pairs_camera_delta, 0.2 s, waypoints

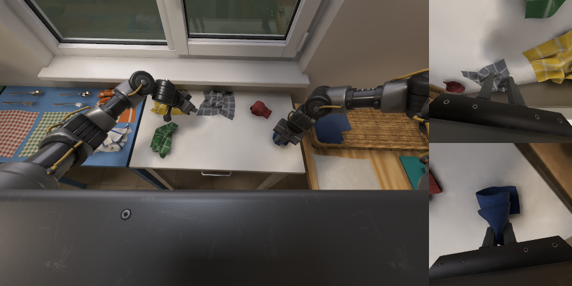R 297 -11 803, -9 37 92, 79 59 -16, 12. L -103 -164 808, 36 7 93, -69 -65 31, 28. Base. Head 0 64. Camera 1540, 0 -44 -90

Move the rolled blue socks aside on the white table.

R: position x=-2 y=+0 z=-3 rotation rx=-0.7 ry=+0.5 rz=-0.3 grip=+40 | L: position x=+0 y=-1 z=+0 rotation rx=-0.4 ry=+0.0 rz=-0.2 | base forward=+0 left=+0 turn_left=+0.1 | head pan=-0.4 tilt=-0.1
